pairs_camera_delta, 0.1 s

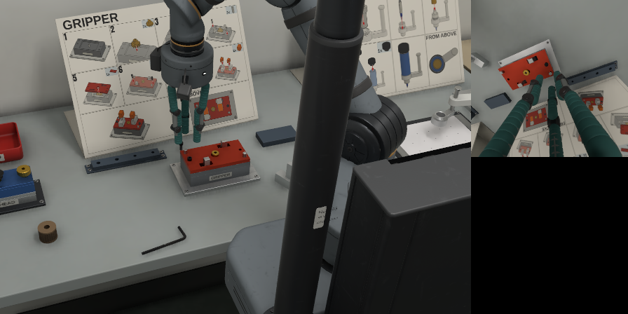R -101 -49 1427, -5 79 62, -74 39 -55, 28. Base. Camera 951, 5 -78 -62

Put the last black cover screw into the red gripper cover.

position x=-7 y=-13 z=+23 rotation rx=+1.0 ry=-17.6 rz=-14.1 grip=+1
